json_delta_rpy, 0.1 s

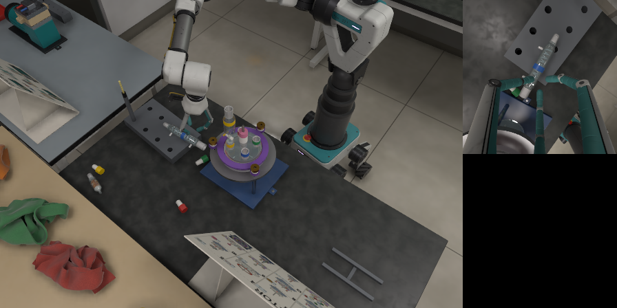R 655 -188 101, 4 -21 -98, -98 -21 1, 30, tips 0 -21 200, 18 11 200, -18 11 200. Base. Camera 1086 528 1130, -37 -43 -82, -74 67 -2

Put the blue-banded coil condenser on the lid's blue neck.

{}
